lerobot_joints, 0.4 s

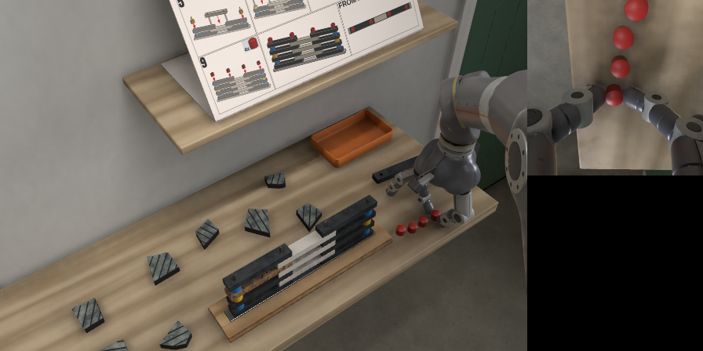R joints 11 45 -4 81 -12 62 -57, 687 -156 24, 2 1 -100, 92 40 2, 15, tips 0 -21 176, 30 94 177, 0 17 178, -30 94 176. Torso joints 630. Base. Camera 64 249 847, 69 -7 -72, -17 -98 -6
{"j1.pos": 11.5, "j2.pos": 45.0, "j3.pos": -4.2, "j4.pos": 81.5, "j5.pos": -12.1, "j6.pos": 61.7, "j7.pos": -57.1, "grip.pos": 10, "thumb_x.pos": 0.0, "thumb_y.pos": -20.9, "thumb_z.pos": 175.7, "index_x.pos": 30.3, "index_y.pos": 94.2, "index_z.pos": 176.6, "middle_x.pos": 0.0, "middle_y.pos": 16.9, "middle_z.pos": 178.2, "ring_x.pos": -30.3, "ring_y.pos": 94.4, "ring_z.pos": 176.4, "t1.pos": 630.0, "forward.pos": 0.0, "left.pos": 0.0, "turn_left.pos": 0.0}

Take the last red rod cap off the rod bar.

{"j1.pos": 11.4, "j2.pos": 44.8, "j3.pos": -4.2, "j4.pos": 81.4, "j5.pos": -12.2, "j6.pos": 61.9, "j7.pos": -57.1, "grip.pos": 21, "thumb_x.pos": 0.0, "thumb_y.pos": -31.7, "thumb_z.pos": 175.6, "index_x.pos": 30.3, "index_y.pos": 109.2, "index_z.pos": 168.6, "middle_x.pos": 0.0, "middle_y.pos": 27.7, "middle_z.pos": 178.2, "ring_x.pos": -30.3, "ring_y.pos": 109.4, "ring_z.pos": 168.4, "t1.pos": 630.0, "forward.pos": -0.1, "left.pos": 0.0, "turn_left.pos": 0.0}
